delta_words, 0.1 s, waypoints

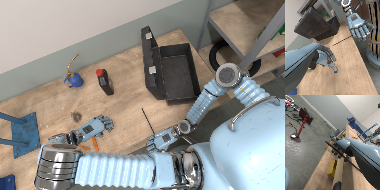R -7 990 120, 4 100 7, -91 7 -42, 0, tips 66 133 68, 24 124 113, 5 129 120, -14 121 115, -33 105 98. L -290 848 175, -9 99 -9, -72 -13 -68, 28, tips 16 -67 127, 25 -111 127, 7 -111 128, -11 -112 122, -28 -115 106. Camera 1832, -10 91 40, 99 11 0

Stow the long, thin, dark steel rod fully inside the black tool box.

R right 10 down 3 away 5 tipaway 0 open 1t500501499i499477492m501475491r501476491l502482492 L right 0 tipaway 0 close 1t500500501i500500500m500500500r500500500l500500500
